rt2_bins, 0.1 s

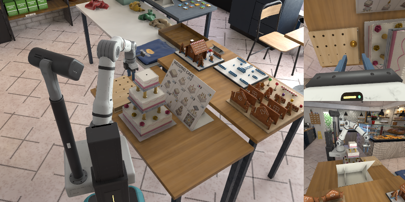R 528 -249 221, 0 -1 -100, -95 -32 0, 46. Base. Camera -964 11 1330, 73 -19 -66, -25 -97 1

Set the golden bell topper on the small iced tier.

0 128 128 110 128 128 128 148 128 128 128
